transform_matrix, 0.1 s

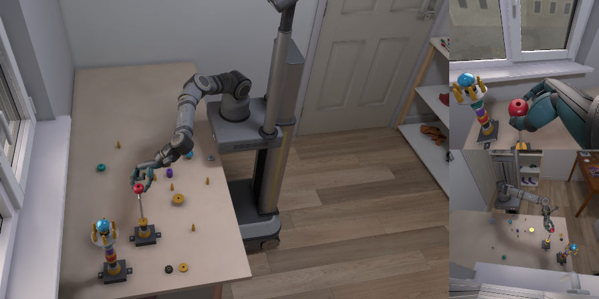R 521 499 302, 36 60 -71, 86 -51 0, 20, tips 13 16 104, 13 60 105, 6 38 52. Base. Camera 477 1490 1453, -18 -69 -70, -98 20 5
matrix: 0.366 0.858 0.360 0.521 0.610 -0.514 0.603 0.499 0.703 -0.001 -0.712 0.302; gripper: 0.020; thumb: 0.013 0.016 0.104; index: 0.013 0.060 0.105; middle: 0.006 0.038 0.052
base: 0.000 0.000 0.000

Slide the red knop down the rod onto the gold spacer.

matrix: 0.364 0.858 0.361 0.521 0.609 -0.513 0.604 0.499 0.704 0.000 -0.710 0.297; gripper: 0.005; thumb: 0.014 0.028 0.102; index: 0.014 0.048 0.102; middle: 0.006 0.038 0.053
